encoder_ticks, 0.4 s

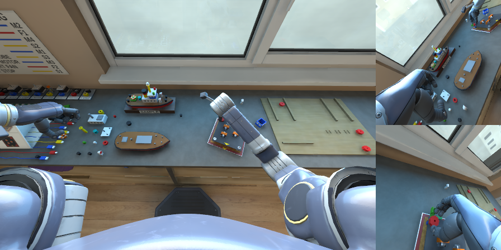R joints 33 38 -68 95 0 -100 74, 517 -187 60, 0 0 -100, 76 -65 0, 29, tips 15 25 124, 24 69 125, 6 69 125, -10 41 57, -22 42 51. L joints 102 64 -59 106 92 -94 -31, 345 421 232, 0 -1 -100, -88 48 0, 21, tips 17 -22 107, 17 -72 108, 6 -43 74, -10 -40 66, -21 -39 60. Torso joints 564. Base. Head 0 57. Camera 103 2 631, 54 0 -84, 0 -100 0
2427,2481,1273,3129,2044,913,2891,29,15,25,124,24,69,125,6,69,125,-10,41,57,-22,42,51,3210,2776,1378,3256,3091,981,1696,21,17,-22,107,17,-72,108,6,-43,74,-10,-40,66,-21,-39,60,564,0,0,2048,2048,2700

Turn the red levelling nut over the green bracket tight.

2693,2521,1149,3187,2375,1246,2297,33,15,22,124,24,70,125,6,71,125,-10,40,64,-21,40,56,3209,2776,1377,3255,3090,981,1696,21,17,-22,107,17,-72,108,6,-43,75,-10,-41,67,-21,-38,59,564,0,0,2048,2048,2700
